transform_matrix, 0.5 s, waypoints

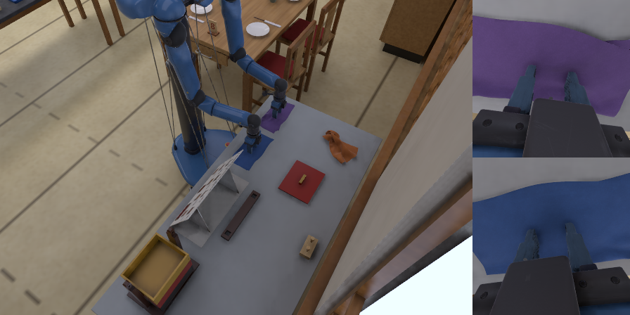R 457 -136 19, 0 0 -100, 1 -100 0, 40. L 441 165 23, 0 0 -100, 1 -100 0, 43. Base. Camera 1022 -1120 1531, -33 48 -82, 83 56 0
right matrix: 1.000 0.012 -0.001 0.457 0.012 -1.000 -0.001 -0.136 -0.001 0.001 -1.000 0.019; gripper: 0.040
left matrix: 1.000 0.013 -0.002 0.441 0.013 -1.000 0.001 0.165 -0.002 -0.001 -1.000 0.023; gripper: 0.043
base: 0.000 0.000 0.000

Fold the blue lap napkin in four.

right matrix: 1.000 0.012 -0.001 0.458 0.012 -1.000 -0.001 -0.136 -0.001 0.001 -1.000 0.016
